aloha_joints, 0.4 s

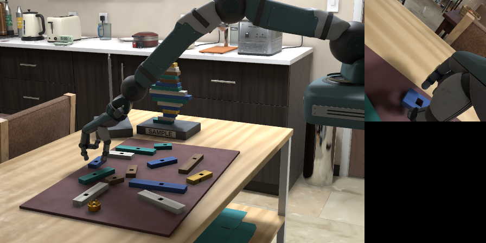R joints -22 67 70 6 15, 719 287 37, -3 16 -99, 99 16 0, 23, tips 15 20 124, 15 74 125, 6 43 74. Torso joints 688. Base. Camera -113 1377 526, 43 -86 -27, -90 -44 -1
[-0.378, 1.162, 1.221, 0.096, 0.270, 0.24, 0.015, 0.020, 0.124, 0.015, 0.074, 0.125, 0.006, 0.043, 0.074, 0.688, 0.000, 0.000, 0.000]

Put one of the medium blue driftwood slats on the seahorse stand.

[-0.377, 1.190, 1.209, 0.078, 0.271, 0.25, 0.015, 0.020, 0.124, 0.015, 0.074, 0.125, 0.006, 0.044, 0.074, 0.688, 0.000, 0.000, 0.000]
